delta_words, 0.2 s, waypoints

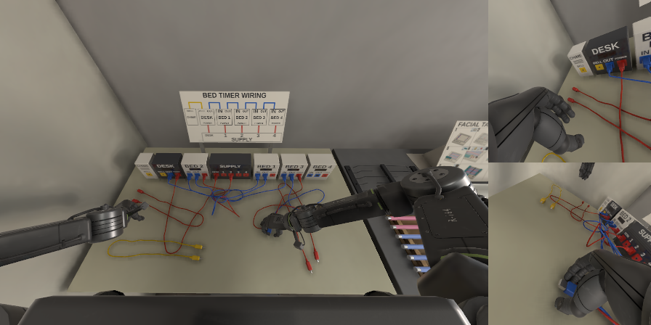R 107 691 201, -6 99 -13, -91 0 41, 29, tips 13 19 104, 18 60 105, 3 60 105, -10 61 102, -23 62 92. L -379 572 231, 10 99 10, 71 0 -71, 28, tips 13 -19 104, 17 -60 105, 3 -59 105, -11 -60 102, -23 -62 91. Base. Head 0 50. Camera 705, 0 77 64, 100 0 0

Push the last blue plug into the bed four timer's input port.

R right 4 down 1 away 4 tipaway 0 open 1t500500500i500500500m500500500r500499500l500500500 L right 0 close 1t500500500i500500500m500500499r500500500l500500500 B500500500 E500500
